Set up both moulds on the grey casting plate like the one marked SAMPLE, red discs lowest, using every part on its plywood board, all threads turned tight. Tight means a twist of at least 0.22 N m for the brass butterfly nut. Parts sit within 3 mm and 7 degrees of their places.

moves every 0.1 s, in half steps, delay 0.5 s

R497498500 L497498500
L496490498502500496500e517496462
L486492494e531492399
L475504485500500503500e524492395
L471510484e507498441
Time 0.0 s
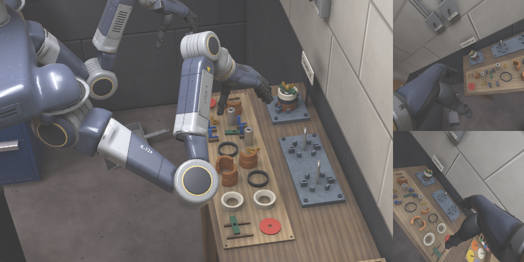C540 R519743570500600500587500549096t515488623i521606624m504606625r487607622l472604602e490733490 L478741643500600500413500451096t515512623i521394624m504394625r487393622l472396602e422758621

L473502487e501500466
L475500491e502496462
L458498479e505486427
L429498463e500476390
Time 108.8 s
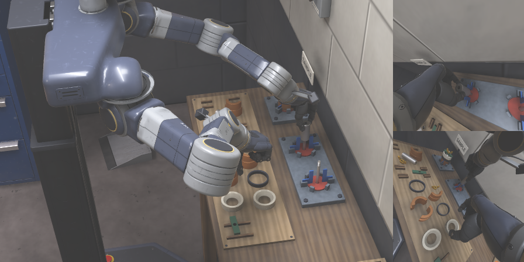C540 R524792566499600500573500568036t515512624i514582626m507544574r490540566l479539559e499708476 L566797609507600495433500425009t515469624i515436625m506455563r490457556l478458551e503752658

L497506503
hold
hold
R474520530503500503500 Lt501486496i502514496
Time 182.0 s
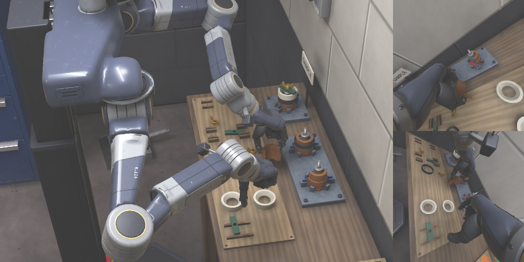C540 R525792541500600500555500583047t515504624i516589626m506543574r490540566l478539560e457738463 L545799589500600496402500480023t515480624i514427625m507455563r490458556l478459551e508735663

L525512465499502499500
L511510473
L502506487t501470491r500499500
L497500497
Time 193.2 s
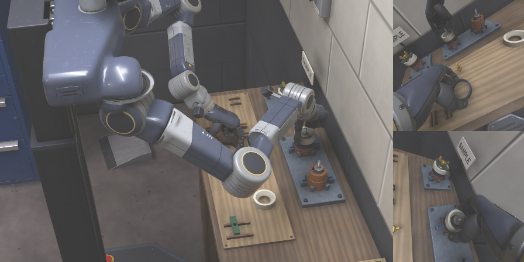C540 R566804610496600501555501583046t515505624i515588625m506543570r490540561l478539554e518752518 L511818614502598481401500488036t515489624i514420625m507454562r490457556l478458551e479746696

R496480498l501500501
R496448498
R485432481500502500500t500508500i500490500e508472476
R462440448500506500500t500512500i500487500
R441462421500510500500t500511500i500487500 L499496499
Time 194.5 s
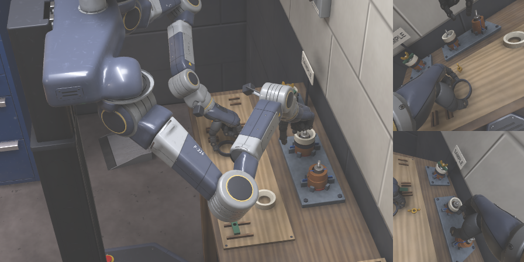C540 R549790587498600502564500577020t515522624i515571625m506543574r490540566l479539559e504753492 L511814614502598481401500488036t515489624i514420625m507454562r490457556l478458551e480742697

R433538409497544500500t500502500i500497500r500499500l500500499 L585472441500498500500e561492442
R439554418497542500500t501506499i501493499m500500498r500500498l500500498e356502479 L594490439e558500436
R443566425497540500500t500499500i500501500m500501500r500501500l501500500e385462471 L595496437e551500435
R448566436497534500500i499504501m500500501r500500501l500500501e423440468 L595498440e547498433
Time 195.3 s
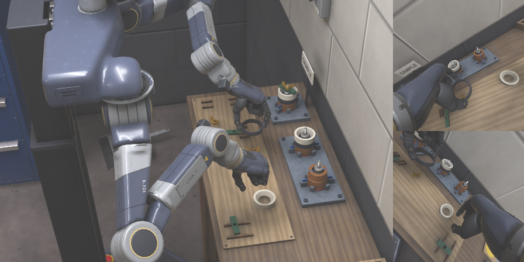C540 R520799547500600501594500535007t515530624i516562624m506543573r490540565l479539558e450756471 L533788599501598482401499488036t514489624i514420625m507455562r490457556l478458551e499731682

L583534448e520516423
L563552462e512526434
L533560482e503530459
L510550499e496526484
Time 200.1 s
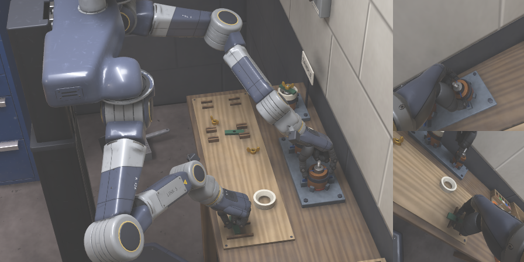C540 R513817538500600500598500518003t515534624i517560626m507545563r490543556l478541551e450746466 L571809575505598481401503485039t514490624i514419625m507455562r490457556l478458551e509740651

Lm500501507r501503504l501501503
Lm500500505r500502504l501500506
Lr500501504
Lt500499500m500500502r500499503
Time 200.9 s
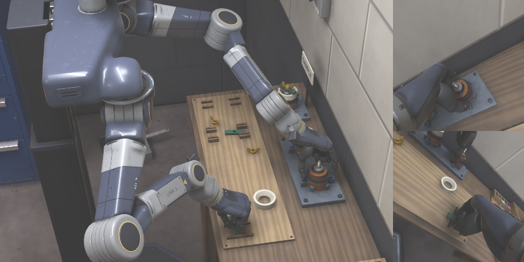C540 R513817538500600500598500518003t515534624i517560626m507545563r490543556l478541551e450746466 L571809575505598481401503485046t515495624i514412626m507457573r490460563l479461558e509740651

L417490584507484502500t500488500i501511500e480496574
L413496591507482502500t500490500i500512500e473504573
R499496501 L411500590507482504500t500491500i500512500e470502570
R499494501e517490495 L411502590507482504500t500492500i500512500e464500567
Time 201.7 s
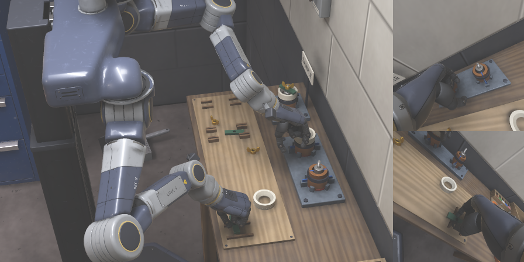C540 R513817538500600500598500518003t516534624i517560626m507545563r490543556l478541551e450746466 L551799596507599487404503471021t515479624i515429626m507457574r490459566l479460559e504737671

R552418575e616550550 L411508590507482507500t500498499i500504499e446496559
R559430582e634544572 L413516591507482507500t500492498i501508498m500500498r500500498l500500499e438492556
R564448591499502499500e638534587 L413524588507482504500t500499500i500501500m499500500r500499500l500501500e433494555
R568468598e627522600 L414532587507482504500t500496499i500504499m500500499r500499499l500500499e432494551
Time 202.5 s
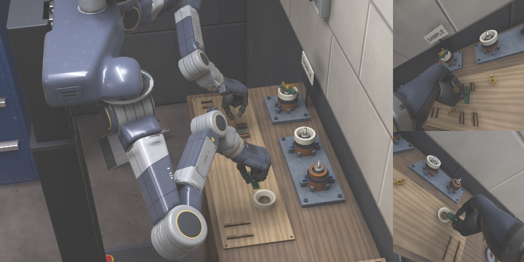C540 R530792561500600500599500516003t516534624i517560626m507545563r490543556l478541551e489753480 L513803635503600497415501447000t515466623i516444624m506457573r490460565l479461559e481736698

R575498600502502496500e555480599
R575500600e547476602 L499500499
R567506588e533480587
R552516566e519488570
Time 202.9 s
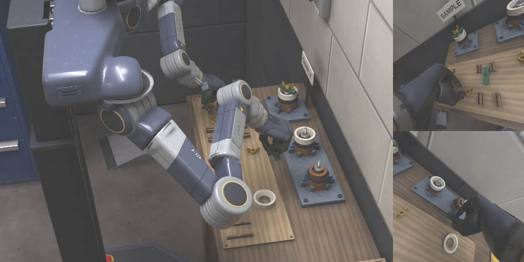C540 R545791583499600499599502515003t516534624i517560626m507545563r490543556l478541551e510754502 L499809649501600500420501439004t515468624i516440625m506457574r490460566l479461560e470734706

R533516540
R515506516
hold
R500498494501502499500
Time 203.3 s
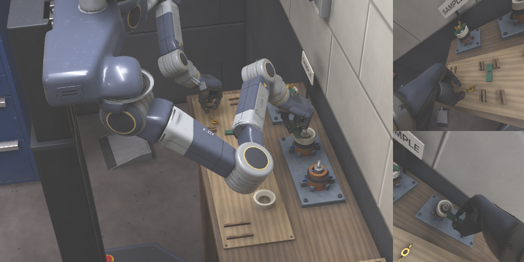C540 R561792605499600499599501514003t516534624i517560626m507545563r490543556l478541551e521749524 L499809650500600500421500439005t515468624i515439625m506457574r490460566l479461560e469733706

hold
hold
hold
hold
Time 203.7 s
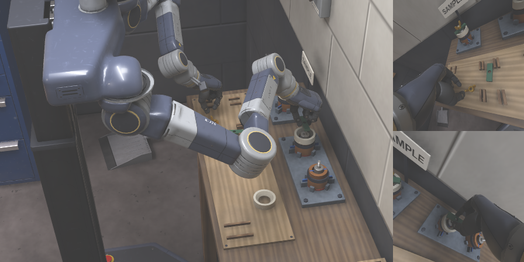C540 R565794610500600500599500514003t516534624i517560626m507545563r490543556l478541551e522749529 L499809650500600500421500439005t515468624i515439625m506457574r490460566l479461560e469733706

R500498497t502513496i501484494
L499500496
R499498496
hold
L499498499
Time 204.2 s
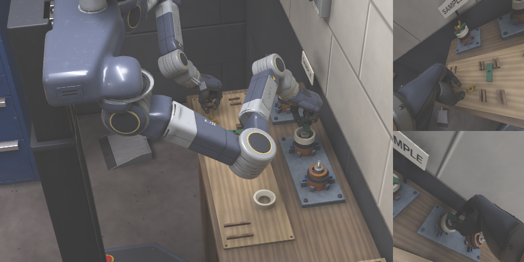C540 R566794610500600500599500513003t516534624i517560626m507545563r490543556l478541551e522749529 L499809650500600500421500439005t515468624i515439625m506457574r490460566l479461560e469733706

R499500499499498499500
R500504497494494497500
R500506497492490497500
R500508497493492498500
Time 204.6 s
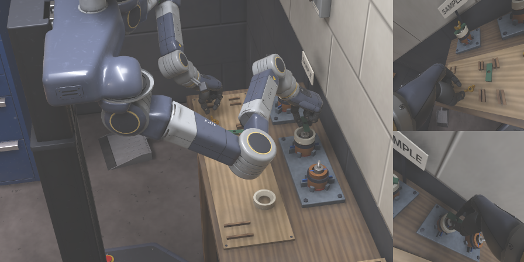C540 R566794610500600500599500513003t517534624i516559626m507545563r490543556l478541551e522749529 L499809649500600500421500439005t515468624i515439625m506457574r490460566l479461560e469734706

R497508497
R496510498
R499512499501500499500
R499516499
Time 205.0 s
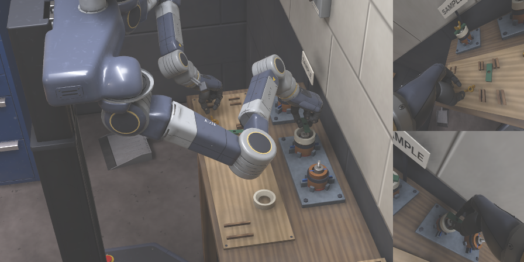C540 R566795609501600496598499518003t517534624i516559626m507545563r490543556l478541551e522749529 L499809649500600500421500439005t515468624i515439625m506457574r490460566l479461560e469734706

R497516497
R497514497t500514496
R499512499
hold
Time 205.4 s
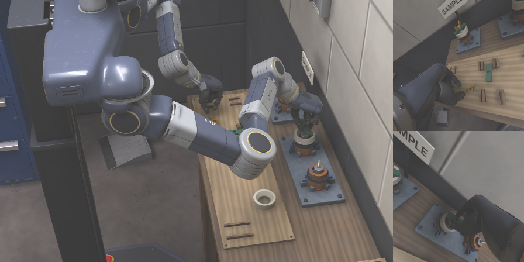C540 R566798609502600495598499519003t517534624i516559626m507545563r490543556l478541551e521750529 L499809649500600500421500439005t515468624i515439625m506457574r490460566l479461560e469734706

hold
hold
Rt500507498i501492498 L499508499
Rt500499500i500499500 L499518499501500501500
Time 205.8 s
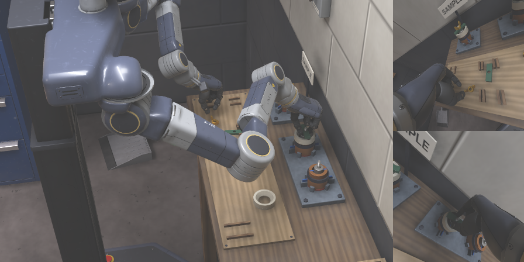C540 R566801609502600495598499519003t516533624i516559625m507545563r490543556l478541551e520751529 L499809649500600500421500439005t515468624i515439625m506457574r490460566l479461560e469734706

Rt500498500i500501500 L499526499
R497492497t500497500i500502500 L499528499
R497466497t500497500i499504500 L499522499
R493442493t500501500i500499500e513472493 L499516499t500496500i500503500
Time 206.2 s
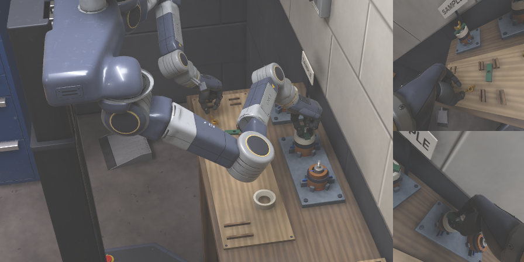C540 R566801609502600495598499519004t516533625i516559626m507545563r490543556l478541551e520751529 L499810649500600500421500439005t515468624i515439625m506457574r490460566l479461560e469734706

R474446461503502500500t500493500i500507500m500500502r500499502l500499501 L497508497t500495500i501504500
R452468427504502502500t500486500i500515500m500499505r500500504l501497503
R439486406504502502500t500478500i500523500m500499504r500499504l500498505 Lt500496500i501504500
R438496402504502502500t500480499i500521499m500499507r500498506e456522404 L499498499t500496500i500504500
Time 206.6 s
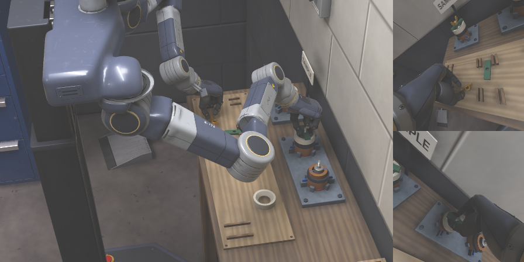C540 R566798609502600495598499519008t516530625i515562626m507545563r490543556l478541551e521750529 L499816649500600501421500439005t515468624i515439625m506457574r490460566l479461560e470737705

R436500403506502503500m499500506r500498505l500500502e446520402 Lt500496500i500504500
R436504403506502503500m499500506r500499504l501500502e435520405 Lt500500499i500502500
R440518408504504502500e422524409 Lt501496498i501505498m500500499r500500499l500500499
R443536414503504503500r500500502l500500502e410524417 L499498499t501493497i501507497m500500497r500500497l500500497
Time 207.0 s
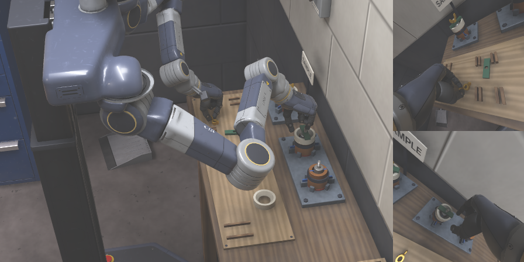C540 R558790597502600498598498518028t516517625i515577626m507544567r490542559l479539554e518751515 L499817649500600500421500439000t515463624i516443625m506457574r490460566l479461560e470738704

R450560426503502503500l500500502e404524431 L499496499i501506498l501500497
R458578441504500502500e405520444 L499488499m500500497r500500497
R469572455l500500502e426512460 L507460496m500500497r500500497l501499498e508478503
R475552468501502501500e448504475 L517430489500502500500i501506498m500500497l500500498e514466506
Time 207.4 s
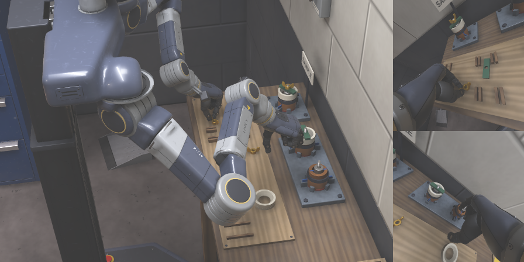C540 R545792576501600502599498516047t516505624i515590625m506543574r490540565l479539557e504756494 L499817649500600500421500439000t515462624i516446626m506457574r490460566l479461560e470738705

R486528483 L529408484500506500500m500500497r500500497l500500498e514458503
L542400477500508500500m500500497l500500498e523456498
R499500499 L559414466500510497500e540464484
L579436455500514497500m500499498r500499498l500499498e550474477
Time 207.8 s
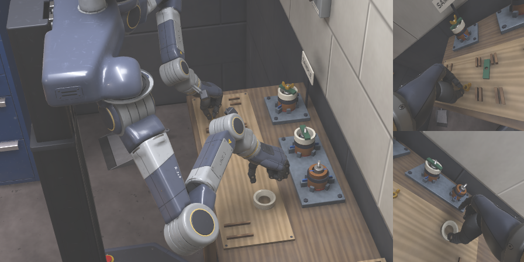C540 R535806563500600505599499515047t516504624i515590625m506543574r490540566l478539559e484760481 L500813649500600501421500439000t515461624i516446625m506457570r490460562l479460556e470736705

L595462449499518499500e553484466
L601484443499522499500e553490463
R497500500 L601496443499532496500t500494499m500500499r499498499e545488466
L602498445499542493500e532488475
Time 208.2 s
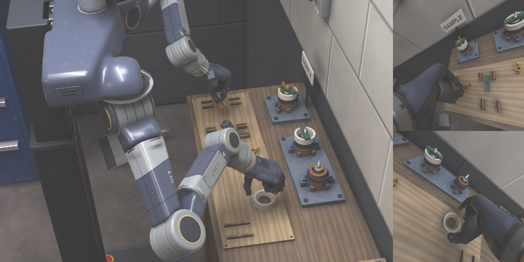C540 R534810561500600505599500514047t516504624i515590625m506543574r490540566l478539560e480760480 L509793644500600501417501444000t515461624i516446625m507457566r490460559l479460554e476727704

L602498448499552493500e522488482
L600500446496560493500e516492485
L599506447496566493500e515496486
L596510453496568493500e517492483
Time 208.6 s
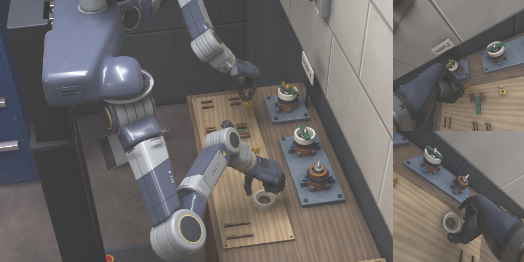C540 R534810561499600505599500514047t516504624i515590625m506543574r490540566l478539560e480760480 L531788632501600500409501459000t515461624i516446625m507456565r490459558l478459552e487724696

L582514461494558494500e522494477
L562514472494542494500
L533510485496524496500
hold
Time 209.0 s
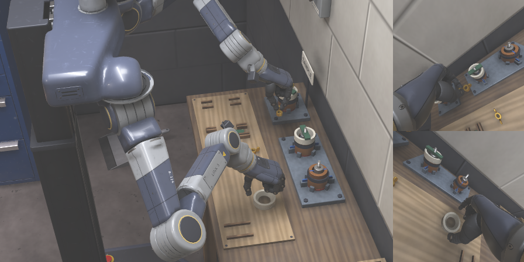C540 R534810561499600505599500514047t516504624i515590625m506543574r490540566l478539560e480760480 L554789620504600497400504501000t515461624i516446625m507456564r490458557l478459552e492722692

hold
hold
hold
hold
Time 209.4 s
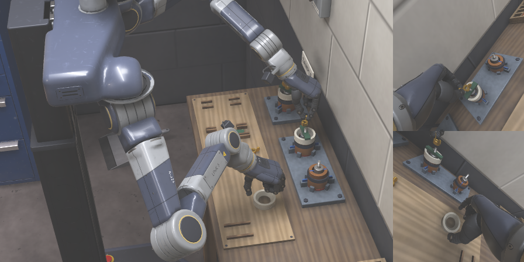C540 R534810560499600505599500514047t516504624i515590625m506543574r490540566l478539560e480760480 L568791613505600493406507533000t515461624i516446625m507456564r490458557l478459552e496721687

L497502503
R499500501
hold
hold
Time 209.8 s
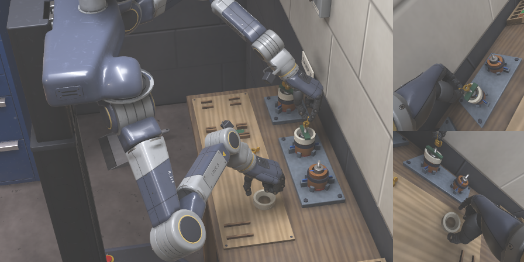C540 R534810561499600505599500514047t516504624i515590625m506543574r490540566l478539560e480760480 L568791613505600492406507534000t515461624i516446625m507456564r490458557l478459552e496721688

Lt502494498
hold
R499504501 L497500500504500499500
R496512501 L496502496513500499500
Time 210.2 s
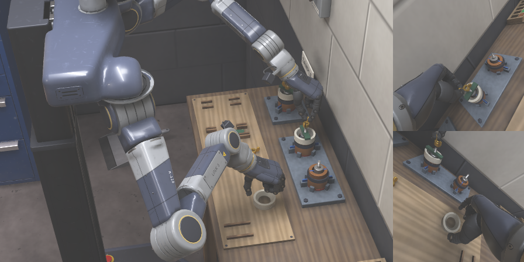C540 R534810561499600505599500514047t516504624i515590625m506543574r490540566l478539560e480760480 L567792613505600492406507534000t515461624i516446625m507456564r490458557l478459552e496721688

R496520501 L496504496514500500500
R497526500 L497506497
R497526500 L497508500
R499520501 L497510500
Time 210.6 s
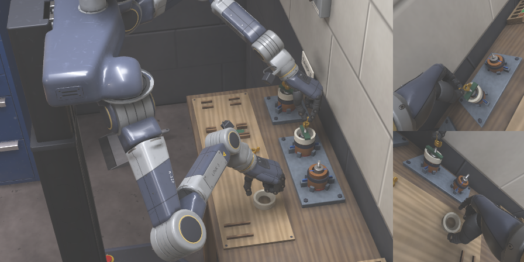C540 R534811561499600505599500514047t516504624i515590625m506543574r490540566l478539560e480760480 L567792613505600493406507534000t515461624i517446625m507456564r490458557l478459552e496721688

R499512501t500507500i500494500 L497508500
L497506500
Rt500507500i500494500 L497504500
Rt499505500i499494500 L497502500
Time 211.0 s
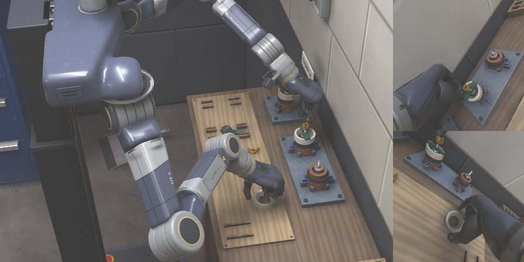C540 R534816561499600505599500514047t516504624i515590625m506543574r490540566l478539560e479762480 L567793613505600500406505534000t515461624i517446625m507456564r490458557l478459552e498721685

Rt499500500i500499500
Rt499504500i500495500m500500499r500500499l501500499 L499498499500500500500
Rt500507500i501493500m501500497r500500497l501500497
hold
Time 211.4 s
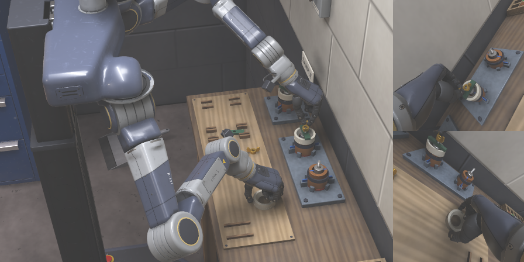C540 R534818561499600505599500514039t516510624i515584625m506543574r490540566l478539560e479762481 L567795613505600500406505534000t515461624i516446625m507456564r490458557l478459552e498722685

Rt501508500i501492500m500500497r500500497l501500497
Rt501508500m500500497r500500497l501500497
Rm500500497
Rm500500497r500500497l500500498
hold
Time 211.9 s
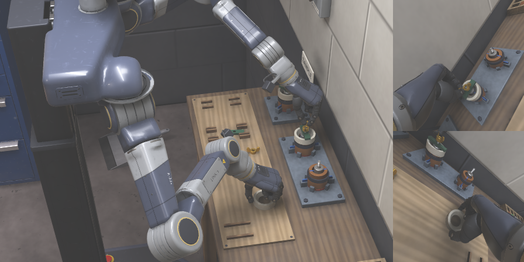C540 R534818561499600505599500514037t515511624i515582625m506544572r490540564l479539558e479762481 L567796613505600500406505534000t515461624i516446625m507456564r490458557l478459552e498722685

Rm500500497r500501498l500501498 L499498499500512500500t502485494i503515493m500500501r500500501l500500501e503490497
L500498497500534500500t504472487i506527485
L502498496500550500500t505463479i507535477l501500500e498478504
Rm500501499r499501499l500501499 L502498496500552500500m500500499r500500499l500499499
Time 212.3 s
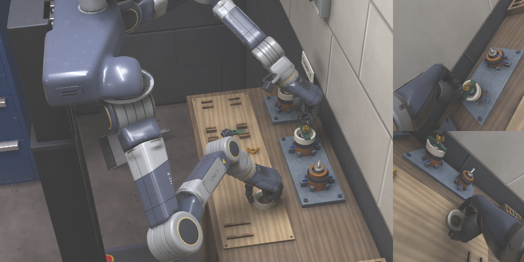C540 R534818561499600505599500514036t515511624i515582626m506544569r490540561l479539555e479762481 L567795613505600500406505534000t515461624i516446625m507456564r490458557l478459552e498722685

L502496496501550499500t506464479m500499498r500499498l500499498
L503496494500550500500
L503496494500558500500e495584489
L500498494499568499500
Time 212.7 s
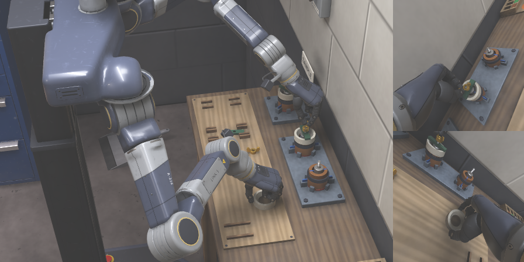C540 R534818561499600505599500514036t515511624i515581626m506544566r490541559l479540553e479763481 L568796613504600499413504549000t515460624i517447625m507456565r490458558l478459553e498719686

L499498493499556499500t503481492i504519491
L497496494499528499500t500501500i500501500
L496496498500508500500t500501500i500499500
Lt500502500i500497500
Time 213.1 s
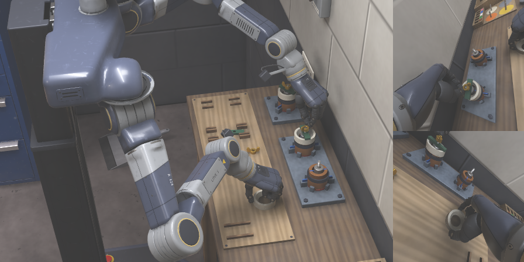C540 R534817561499600505599500514037t515511624i516581626m506545565r490542558l479541552e479763481 L569796612503600498438504578000t515459624i517447625m507455564r490457556l478458551e497730685

L497498500t500502499i500497499
L497500500t500506500i499494500m500500502r500501502l500501501
Lt501506500i499494500m500503504r500502506l501503503
Li499495501m500501504r500501504l501502505
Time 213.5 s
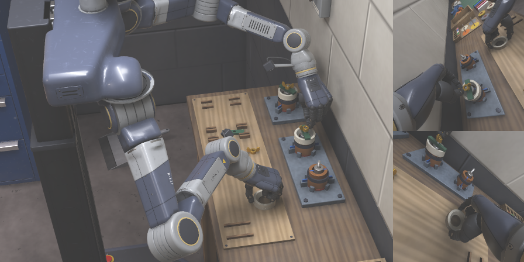C540 R534818561499600505599500514037t515511624i516581626m506545565r490542558l479541552e478762481 L569795610503600495465505594000t515462624i516447625m507455563r490457556l478458551e498736681

L501502499501500501500t500504501i499495501m500503505r500503504l501501503
L507504490507500504500m500502504r500502504l500500502
L513502482508492503500t500505500i500494500m500501504r500501504l500500502
L516500479504476502500r500499503
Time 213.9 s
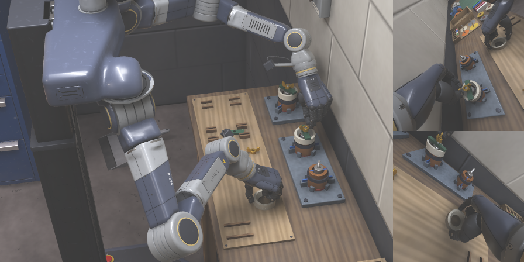C540 R534818561499600505599500514037t515511624i516582626m506545565r490542558l479541552e479762481 L569795610503600496466505594003t514466624i516442625m507455565r490458557l478459552e498736681

L516498479500466500500t500506500i500494500m500499502
L513498476500464500500t500503500l501500502
L505498473500464500500t500503499i500494500m499499502e513468490
L495498472500464500500i500496500
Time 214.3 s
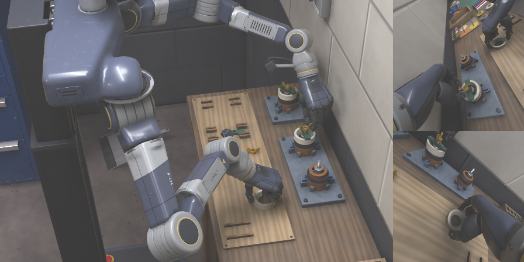C540 R534818561499600505599500514037t515511624i516582626m506545565r490542558l479541552e479762481 L570796609501600499465501594009t515471625i515436626m507458571r490461563l478461556e501735678

L486498477499462499500l500500501
L476500484499462499500t506497500
L468500495500464500500t510497501
L464500506500464503500t513500501e498460507
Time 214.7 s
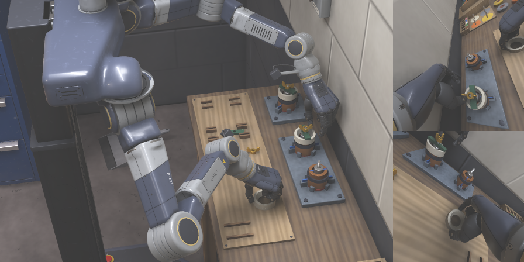C540 R534818561499600505599500514037t515512624i516582626m506545565r490542558l479541552e479762481 L574796605500600500443500582023t514482625i515430626m507457573r490460566l479461558e503730676

Rt502508499i500493499r500501499 L470502520499462501500t512503501
L477504530499460501500t511507502
L493500539500460500500t504507501
L506500541500462500500t500505501
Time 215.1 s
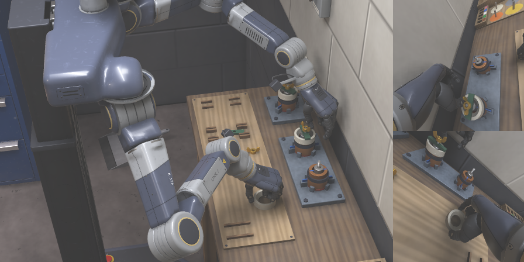C540 R534818561499600505599500514037t515511624i516581626m506545565r490542558l479541552e479762481 L572796602501600501423500564022t508478623i515426626m506457574r490460566l479461559e504721677

L516500537500464500500t497504501e503500497
L523500530501464501500t495502501e509498489
Rt499507500i500492500 L526500519501468501500t494500500e510504479
L528500506500476500500t493497500e515506475
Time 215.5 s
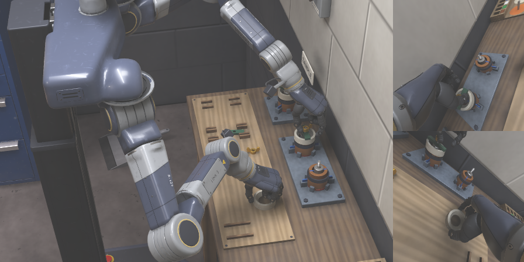C540 R534818561499600505599500514036t517512624i515582625m506545565r490542557l479541552e479763480 L567796606500600500408500540022t522479624i515426626m506457574r490460566l479461559e502717679

L527500494501482499500t492495499e515508472
Re503504500 L522500485501484499500t494492499e518508467
L513498476500484500500t497490499
L502498470499484499500t501490499
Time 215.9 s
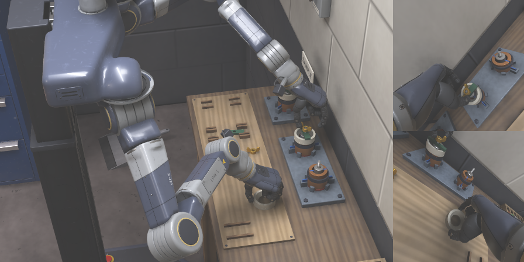C540 R534818561499600505599500514036t517512624i515582625m506545565r490542557l479541552e479762481 L571796613500600501401500513029t522486625i515426626m506457574r490460566l479461559e503718677

L490498469499484499500t504490499
L478500471500484500500t508493500
L471500481500484500500t509496500
L464500488499484501500t510500501
